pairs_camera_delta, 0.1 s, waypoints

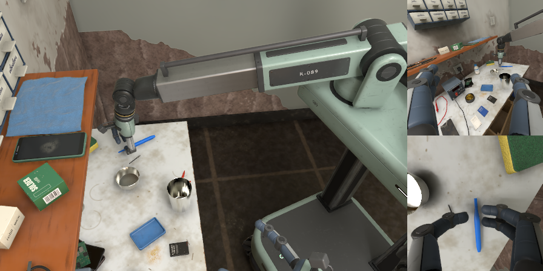R -266 35 1113, -19 64 74, -55 -69 46, 20, tips 0 -19 129, 12 18 131, -12 18 131. L 75 208 600, -83 -37 42, 54 -39 74, 126, tips 0 75 145, 12 -74 147, -12 -74 147. Camera 902, 1 -65 -76

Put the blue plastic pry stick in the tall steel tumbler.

R: position x=-5 y=+13 z=+18 rotation rx=+0.0 ry=+1.4 rz=-1.2 grip=+1 thumb thumb_x=+0 thumb_y=+0 thumb_z=+0 index index_x=+0 index_y=+0 index_z=+0 middle middle_x=+0 middle_y=+0 middle_z=+0 | L: position x=+0 y=+0 z=+0
